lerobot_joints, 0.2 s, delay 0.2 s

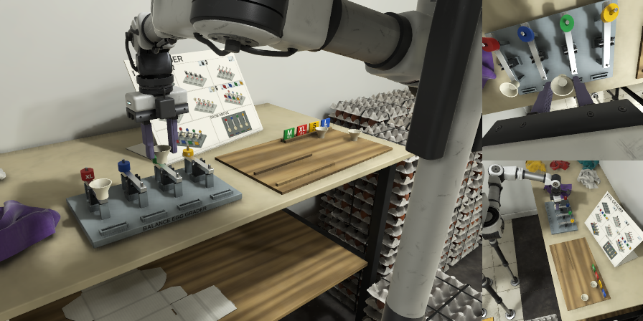R joints -98 106 99 103 75 78 -14, 583 366 134, 0 -1 -100, 21 -98 1, 39. Torso joints 651. Base. Camera -153 518 423, 84 -38 -39, -41 -91 1
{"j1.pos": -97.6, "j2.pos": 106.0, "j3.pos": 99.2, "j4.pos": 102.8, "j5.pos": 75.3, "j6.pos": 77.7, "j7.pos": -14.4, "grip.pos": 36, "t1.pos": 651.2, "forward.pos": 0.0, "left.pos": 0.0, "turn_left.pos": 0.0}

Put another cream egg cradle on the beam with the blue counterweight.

{"j1.pos": -98.9, "j2.pos": 104.1, "j3.pos": 100.9, "j4.pos": 97.2, "j5.pos": 76.8, "j6.pos": 77.7, "j7.pos": -7.2, "grip.pos": 29, "t1.pos": 651.2, "forward.pos": 0.0, "left.pos": 0.0, "turn_left.pos": 0.0}
